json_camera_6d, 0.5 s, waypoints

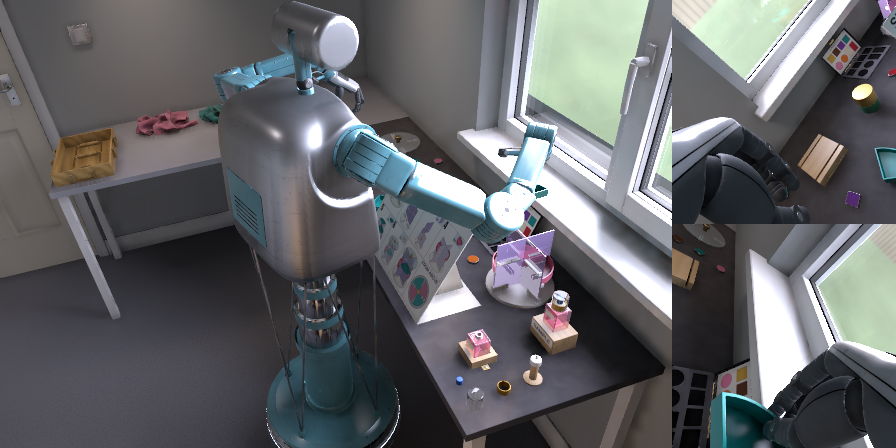R 538 -115 1522, 10 81 57, 34 -57 75, 0, tips 16 41 124, 21 54 125, 4 53 125. L 46 -384 1856, 8 80 59, -100 7 5, 16, tips 15 -31 124, 21 -62 126, 4 -63 125. Base. Camera 1844, -8 -81 -58
{"right": {"position": [0.538, -0.115, 1.522], "rotation": [-0.935, -0.115, 0.336, 0.339, -0.569, 0.749], "gripper": 0.000, "thumb": [0.016, 0.041, 0.124], "index": [0.021, 0.054, 0.125], "middle": [0.004, 0.053, 0.125]}, "left": {"position": [0.046, -0.384, 1.856], "rotation": [0.003, 0.591, -0.806, -0.997, 0.068, 0.046], "gripper": 0.016, "thumb": [0.015, -0.031, 0.124], "index": [0.021, -0.062, 0.126], "middle": [0.004, -0.063, 0.125]}, "base": [0.000, 0.000, 0.000]}

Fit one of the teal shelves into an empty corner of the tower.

{"right": {"position": [0.538, -0.115, 1.523], "rotation": [-0.931, -0.119, 0.344, 0.349, -0.564, 0.749], "gripper": 0.000, "thumb": [0.016, 0.054, 0.119], "index": [0.020, 0.046, 0.122], "middle": [0.004, 0.049, 0.123]}, "left": {"position": [0.046, -0.384, 1.858], "rotation": [0.003, 0.590, -0.808, -0.997, 0.069, 0.047], "gripper": 0.016, "thumb": [0.015, -0.031, 0.124], "index": [0.021, -0.063, 0.125], "middle": [0.004, -0.063, 0.125]}, "base": [-0.018, -0.031, -0.035]}
